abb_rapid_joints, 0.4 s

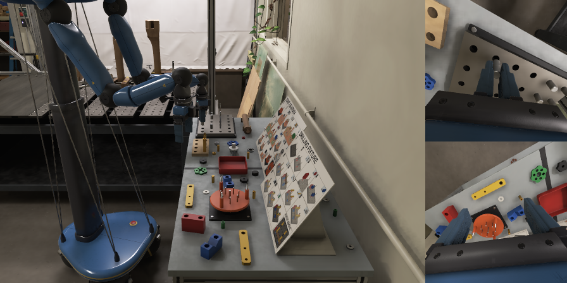R joints 1 28 87 0 -114 -1, 585 -228 257, 0 0 -100, 0 100 0, 94. L joints 23 9 83 0 -92 8, 461 375 87, 0 0 -100, -52 86 0, 15. Torso joints 845. Base. Camera 1051 -1412 798, -26 87 -41, 96 28 0
T_ROB_R: MoveAbsJ [1.4,27.5,86.6,0.0,-114.1,-1.4], vmax, fine, tool0;
T_ROB_R: g_MoveTo 94.0;
T_ROB_L: MoveAbsJ [22.8,9.2,82.7,0.0,-92.0,8.4], vmax, fine, tool0;
T_ROB_L: g_MoveTo 14.6;
Set_torso [845.0];
Set_base [0.0,0.0,0.0];

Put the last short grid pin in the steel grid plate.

T_ROB_R: MoveAbsJ [1.4,27.5,86.6,0.0,-114.2,-1.4], vmax, fine, tool0;
T_ROB_L: MoveAbsJ [22.8,9.7,77.2,0.1,-86.7,8.4], vmax, fine, tool0;
T_ROB_L: g_MoveTo 0.0;
